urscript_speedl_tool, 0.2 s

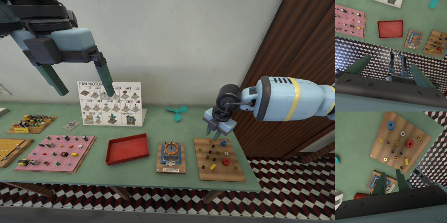R 201 422 304, -1 100 -1, 61 0 -79, 28. L -201 145 239, 0 100 0, 100 0 -3, 110. Base. Head 2 42. Camera 608, 0 67 74, 100 0 0

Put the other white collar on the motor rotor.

speedl(in_tool([0.175, 0.129, 0.118, 0.00, 0.02, 1.02]), a=5) # right
rq_move(191) # right
speedl(in_tool([0.000, 0.000, 0.000, 0.00, 0.00, 0.00]), a=5) # left
rq_move(0) # left
set_base([0.000, 0.000, 0.00])
set_head([0.00, 0.00])
